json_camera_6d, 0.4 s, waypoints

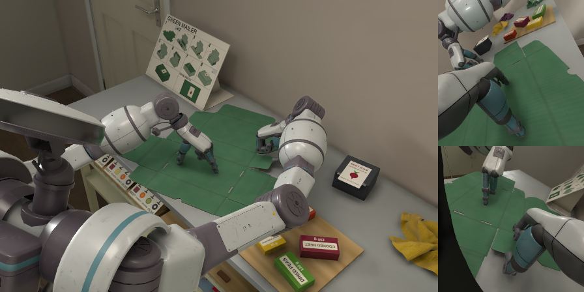R 173 47 1587, -8 87 49, -84 -32 43, 8, tips 23 23 137, 30 52 80, 8 50 80. L -74 71 1557, 0 77 64, -95 -19 23, 83, tips 21 14 152, 22 -124 154, 9 -54 93. Base. Camera 1059, 2 -77 -63
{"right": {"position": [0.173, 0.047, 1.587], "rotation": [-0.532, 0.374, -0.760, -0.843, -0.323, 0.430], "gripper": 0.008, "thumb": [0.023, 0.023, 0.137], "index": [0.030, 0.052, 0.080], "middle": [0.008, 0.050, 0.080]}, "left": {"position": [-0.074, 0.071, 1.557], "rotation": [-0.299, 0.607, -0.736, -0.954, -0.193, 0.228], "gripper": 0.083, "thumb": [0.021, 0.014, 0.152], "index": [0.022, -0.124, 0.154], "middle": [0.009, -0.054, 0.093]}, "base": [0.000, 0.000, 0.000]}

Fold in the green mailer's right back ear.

{"right": {"position": [0.152, 0.017, 1.580], "rotation": [-0.525, 0.374, -0.765, -0.846, -0.325, 0.422], "gripper": 0.002, "thumb": [0.024, 0.029, 0.133], "index": [0.030, 0.052, 0.080], "middle": [0.008, 0.050, 0.080]}, "left": {"position": [-0.077, 0.090, 1.575], "rotation": [-0.300, 0.598, -0.743, -0.954, -0.204, 0.221], "gripper": 0.068, "thumb": [0.023, 0.004, 0.153], "index": [0.024, -0.110, 0.157], "middle": [0.009, -0.054, 0.093]}, "base": [0.000, 0.000, 0.001]}
